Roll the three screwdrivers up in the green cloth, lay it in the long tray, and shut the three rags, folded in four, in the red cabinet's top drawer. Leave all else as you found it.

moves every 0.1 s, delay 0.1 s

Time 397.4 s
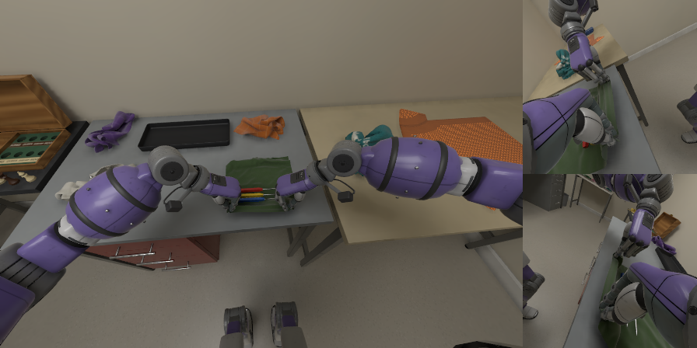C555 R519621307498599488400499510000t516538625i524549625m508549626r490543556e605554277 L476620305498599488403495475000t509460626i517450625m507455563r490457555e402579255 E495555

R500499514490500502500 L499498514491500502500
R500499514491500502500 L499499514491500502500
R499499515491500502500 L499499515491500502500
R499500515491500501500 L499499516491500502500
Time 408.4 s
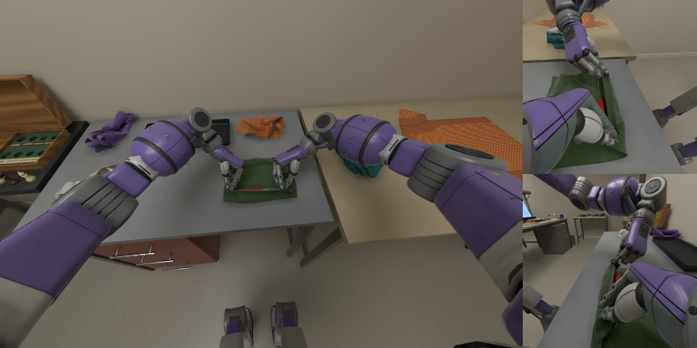C555 R517622325488581443401494512000t516538625i525548625m508549626r490543556e582562293 L475622324489582443405475483000t508459625i517451625m506455563r490457555e426572282 E495555

R499502506493500501500 L499504507495500501500
R500504505494500501500i494490496 L499504506496500501500
R500505504494500501500 L500505505496500501500
R500504503496499501500 L500504504
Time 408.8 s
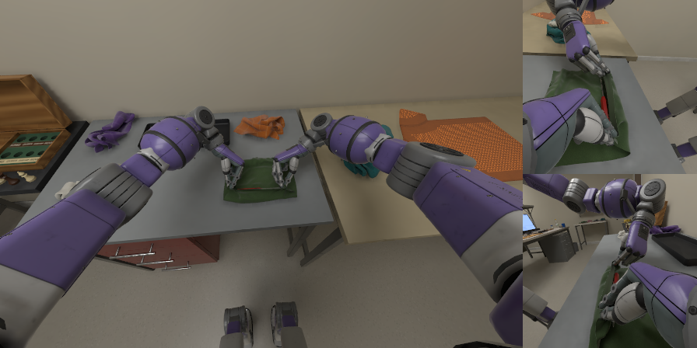C555 R517623327487575435401493513000t516538625i524548625m508549626r490543556e574563296 L474624326488577437405473484000t507458625i518452625m506455563r490457555e433569287 E495555

R500503502497499501500i496489495 L500503503499501501500
R500501501 L499502502
Ri498488495
Li505526485
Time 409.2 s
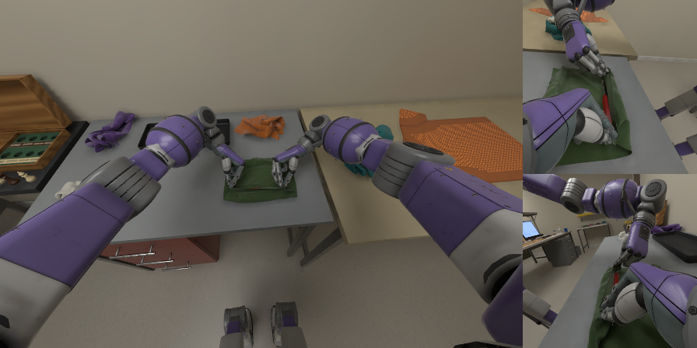C555 R517624328486572432401492512000t515538625i521550625m508548626r490543556e568565297 L474625327487576436405472486000t505453623i519458622m506454563r490457555e437567289 E495555

Li503517489
Ri494491496 Lt511476489i503514491
Li503515490
hold
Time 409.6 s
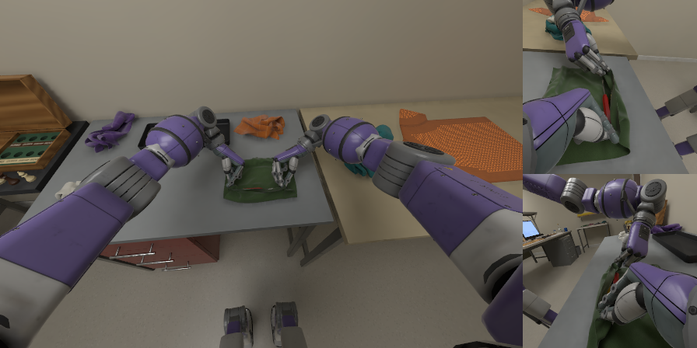C555 R517624328486572432401493512000t515538625i524548625m508549626r490543556e568564297 L474625327487576436405471486000t507448622i519464620m506453562r490457555e437567289 E495555

Ri496489495
hold
hold
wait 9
L500494501504500499500t511477490i503513492m500502500r500500501
